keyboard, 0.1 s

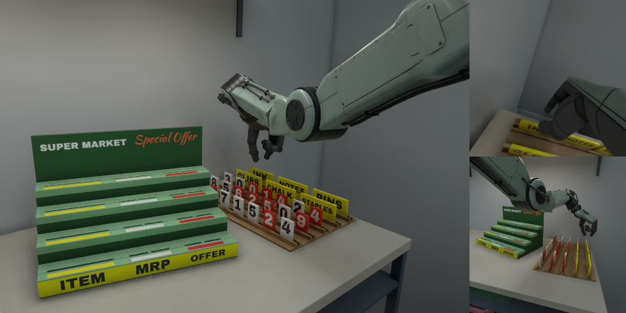R 93 311 1136, -5 98 21, 86 -7 51, 10, tips 19 35 149, 21 77 150, 8 53 90, -13 48 80. Base. Camera 416, 1 27 96, 100 -3 0

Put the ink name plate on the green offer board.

> f8 x1
